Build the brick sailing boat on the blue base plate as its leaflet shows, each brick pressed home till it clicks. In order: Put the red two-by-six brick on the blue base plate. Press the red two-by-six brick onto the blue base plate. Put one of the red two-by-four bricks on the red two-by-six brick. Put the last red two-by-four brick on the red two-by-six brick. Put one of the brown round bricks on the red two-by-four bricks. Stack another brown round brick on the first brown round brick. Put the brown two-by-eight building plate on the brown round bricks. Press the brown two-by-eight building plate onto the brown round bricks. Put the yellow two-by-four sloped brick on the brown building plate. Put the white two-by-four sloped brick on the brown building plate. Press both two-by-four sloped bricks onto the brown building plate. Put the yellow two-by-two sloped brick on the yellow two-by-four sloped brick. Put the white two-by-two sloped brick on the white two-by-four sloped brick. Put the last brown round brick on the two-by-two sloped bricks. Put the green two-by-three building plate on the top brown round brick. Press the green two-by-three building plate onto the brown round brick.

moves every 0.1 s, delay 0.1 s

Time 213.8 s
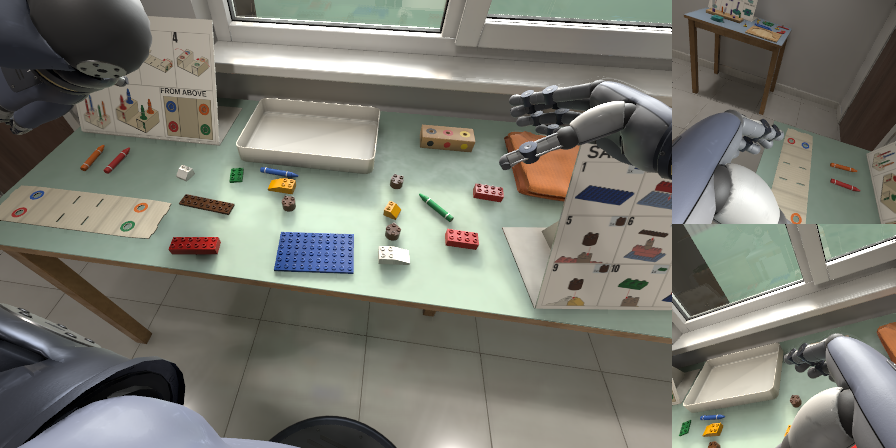C552 R552557330423553536540497592096t515488623i521606624m504606625r487607622l472604602e606601254 L415551344472563572594502535096t515512623i521394624m504394625r487393622l472396602e386504281 E522551

hold
E490499
E467497
E441494
E426493
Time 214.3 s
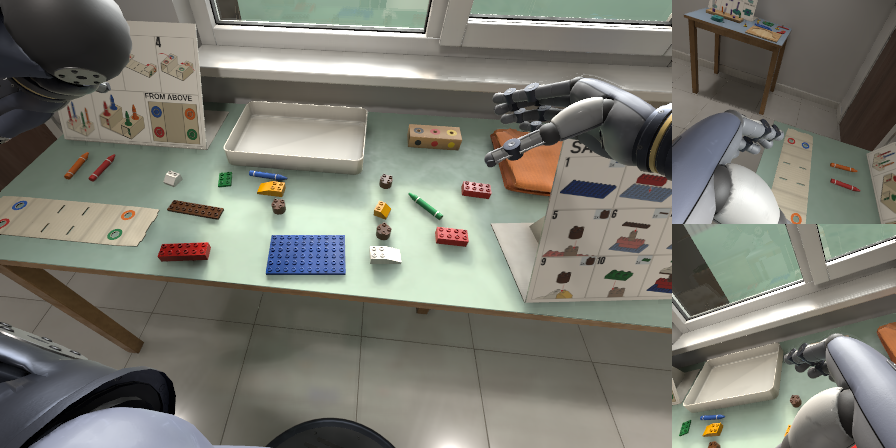C551 R536557337418553524526496597096t515488623i521606624m504606625r487607622l472604602e602601270 L399552330462563567588502548096t515512623i521394624m504394625r487393622l472396602e380505264 E514550

E434493
hold
hold
hold
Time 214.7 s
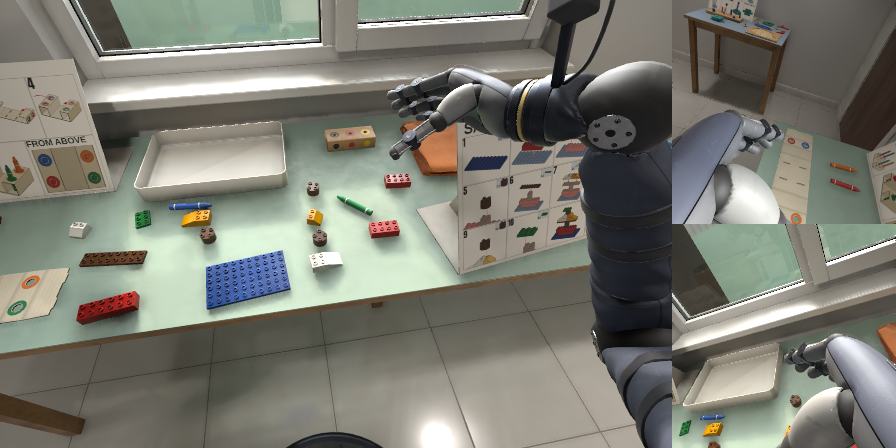C550 R516558342415553508508496600096t515488623i521606624m504606625r487607622l472604602e593601288 L382552309450563559577502564096t515512623i521394624m504394625r487393622l472396602e376505241 E503549

hold
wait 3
E505501
E525503
E557507
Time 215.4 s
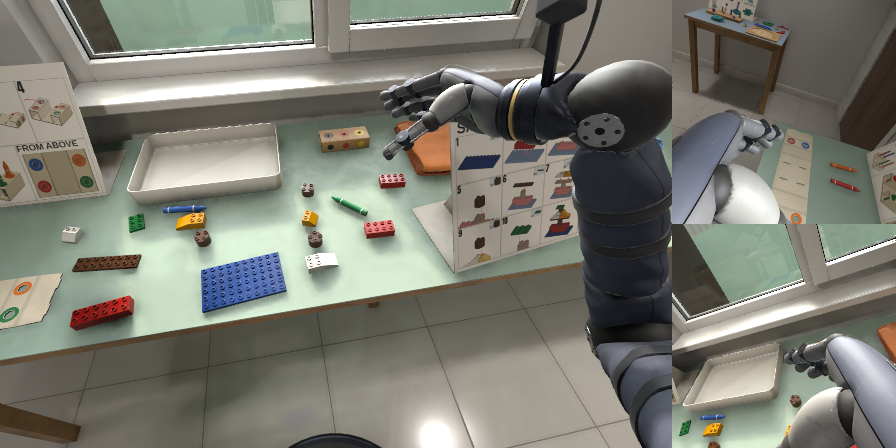C550 R521558341416553512512496599096t515488623i521606624m504606625r487607622l472604602e595601283 L386552315453563561580502560096t515512623i521394624m504394625r487393622l472396602e377505247 E506550

E591510
E617513
E627514
E619514
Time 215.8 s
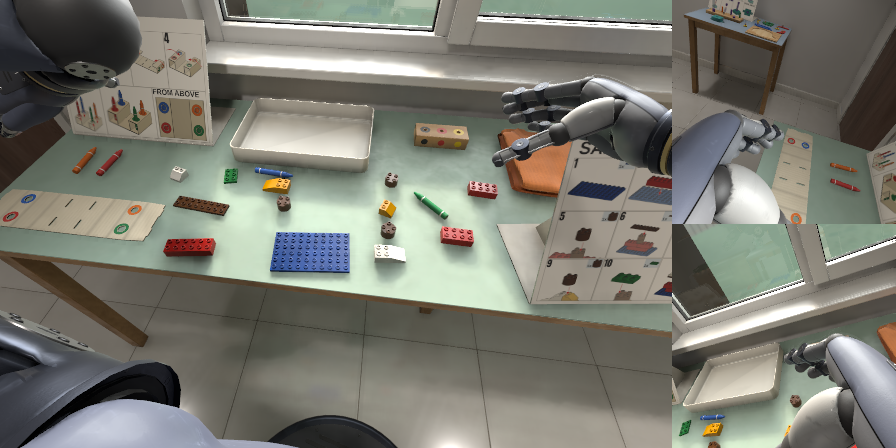C553 R570557319431553550556496582096t515488623i521606624m504606625r487607622l472604602e609600234 L437551358486563576599502517096t515512623i521394624m504394625r487393622l472396602e398504302 E533553

E595511
E559507
hold
hold
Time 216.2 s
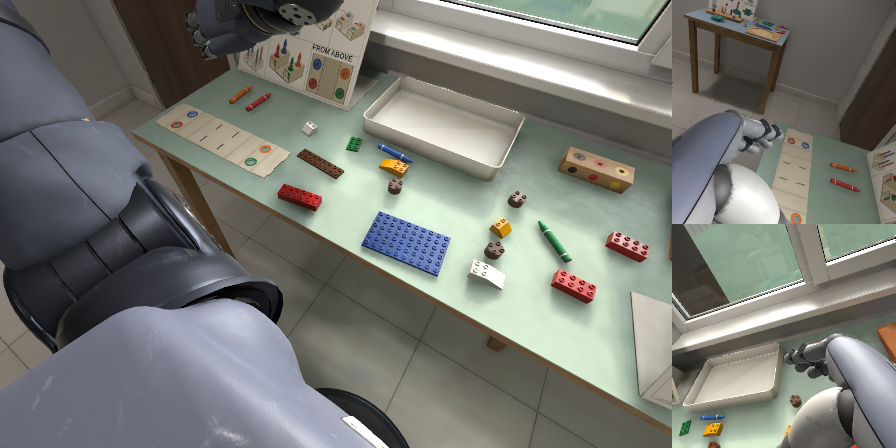C555 R590556298446553565576496565096t515488623i521606624m504606625r487607622l472604602e606599206 L472550370506563577600502491096t515512623i521394624m504394625r487393622l472396602e420503326 E548554

hold
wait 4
Lr500502500
Li501500500m501500500r500520501l501508504
Li502500500m502500500r501551487l503537506
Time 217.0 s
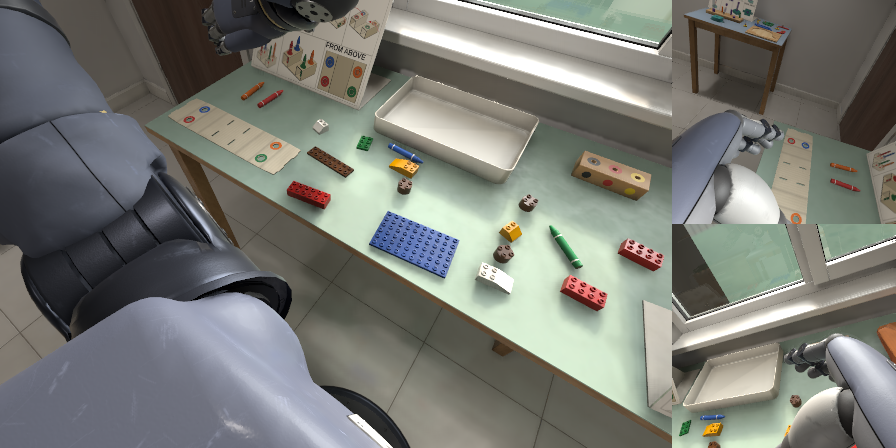C555 R591556297447553566576496564096t515488623i521606624m504606625r487607622l472604602e606599205 L474550370507563577599502490096t515512623i522395624m505394625r487407623l473401605e421503326 E549554

Li502500500r502562457l507561486
Lr502540448l506552460
Lr502514464l504525456
Lr501501487l500503475
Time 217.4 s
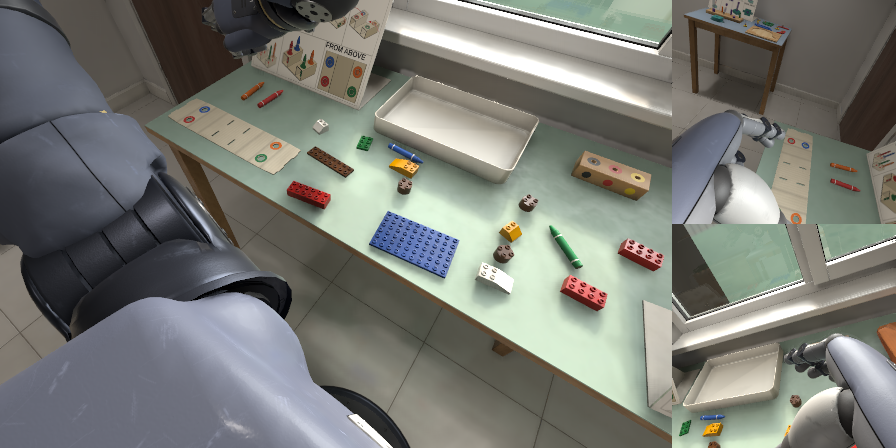C555 R591556297447553566576496564096t515488623i521606624m504606625r487607622l472604602e606599205 L474550370507563577599502490096t515512623i523394624m506394625r490460571l479462567e421503326 E549554

Ll501500492
Lr500499496l500500495
R500496500e500497500 L500496500r500500498l500500498e500497500
R500490500e500491500 L500490500r500500498l500500498e500491500
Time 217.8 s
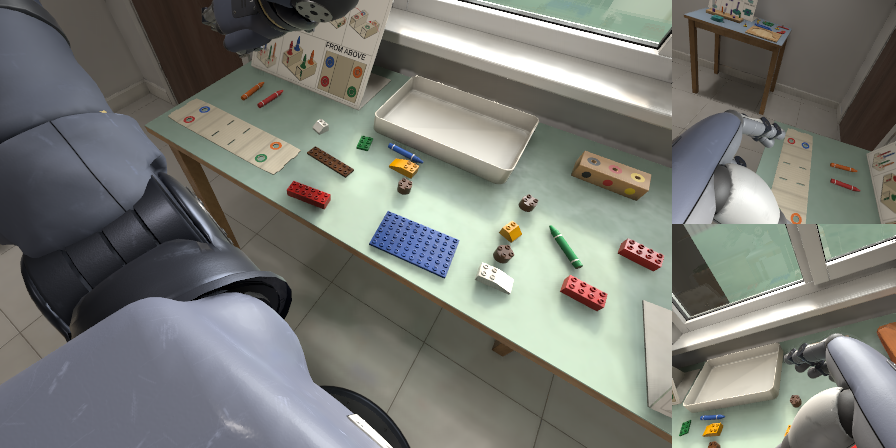C555 R591556297447553566576497564096t515488623i521606624m504606625r487607622l472604602e606599205 L474550370507563577599502490096t515512623i523394624m506394625r490460567l479461561e421503326 E549554

R500484500e500484500 L500484500r500500499l500500499e500484500
R500479499e501479500 L500479499e500480499
R500474499e503475502 L500474499e499478497
R500477500e501478502 L500476500e499479499
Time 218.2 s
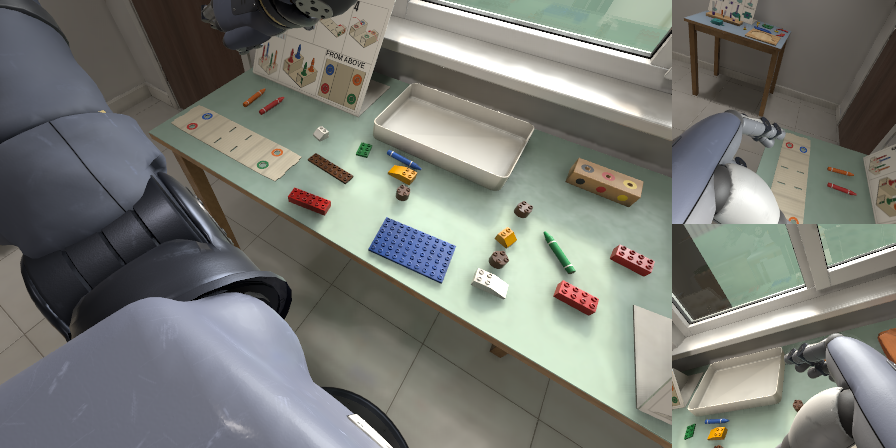C555 R591554297447553566576496565096t515488623i521606624m504606625r487607622l472604602e607598206 L474549370507563577599502490096t515512623i523394624m506394625r490460566l478461560e421503326 E549554

R500478500e500479501 L500478500e500479500
R500479500e500479500 L500480500e500479500
R500480500e500480499 L500481500e500479500
R500481500e500480499 L500481500e500480500
